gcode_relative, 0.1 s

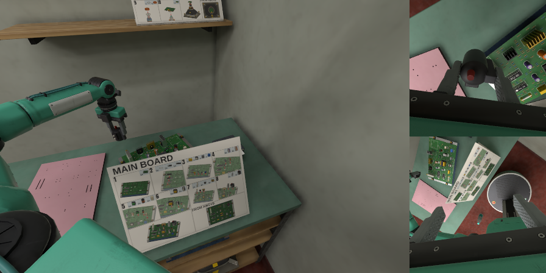R 460 76 1499, 8 18 -98, -4 -98 -19, 110. L 519 679 934, 0 1 -100, 21 -98 -1, 51. Base. Camera 130 42 1441, 68 35 -65, 45 -89 0

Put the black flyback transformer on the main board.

T2 G91 G1 X19.6 Y-18.9 Z0.0 A0.0 B-0.1 C5.6 S40.9
